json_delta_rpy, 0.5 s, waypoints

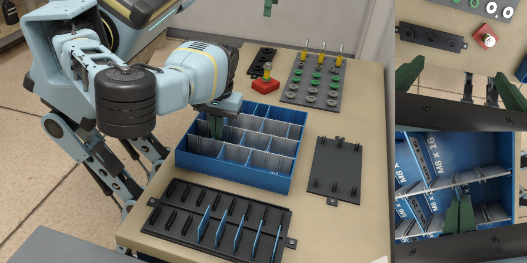R 388 -172 49, 0 -1 -100, -100 1 0, 1. L 419 260 245, -1 0 -100, 0 -100 0, 110. Base. Camera 605 -908 631, -27 75 -60, 94 34 0

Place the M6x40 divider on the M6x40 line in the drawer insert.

{"right": {"position": {"x": 0.0, "y": 0.1, "z": 0.4}, "rotation": {"roll": -0.5, "pitch": 0.3, "yaw": 0.0}, "grip": 0.18}, "left": {"position": {"x": 0.1, "y": 0.0, "z": 0.0}}, "base": {"forward": 0.1, "left": 0.0, "turn_left": 0.0}}
